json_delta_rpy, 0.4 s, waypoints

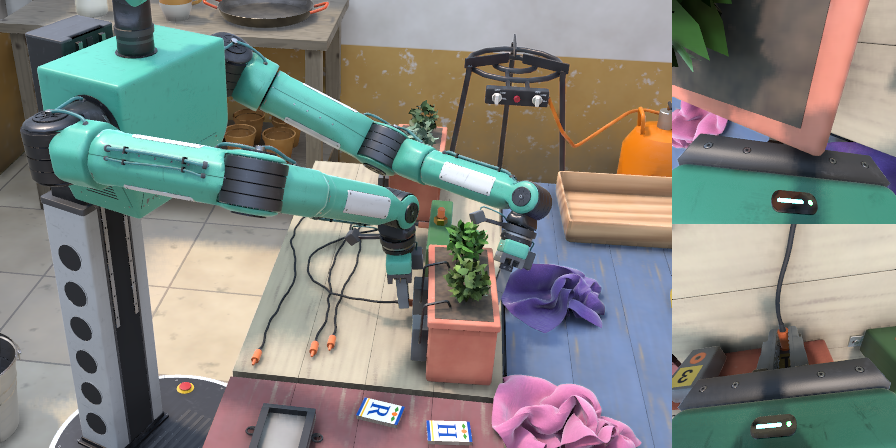R 601 101 48, 12 5 -99, -40 91 0, 13. L 763 183 55, -6 -55 -83, -36 79 -50, 0. Base. Camera 1200 -1263 1066, -42 76 -50, 87 49 1

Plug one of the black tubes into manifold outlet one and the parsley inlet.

{"right": {"position": {"x": 1.4, "y": -0.1, "z": -0.2}, "rotation": {"roll": 0.5, "pitch": -0.2, "yaw": 0.0}, "grip": 0.24}, "left": {"position": {"x": 0.1, "y": -1.3, "z": 0.2}, "rotation": {"roll": -1.1, "pitch": 2.6, "yaw": -2.0}}, "base": {"forward": 0.2, "left": 0.1, "turn_left": 0.0}}
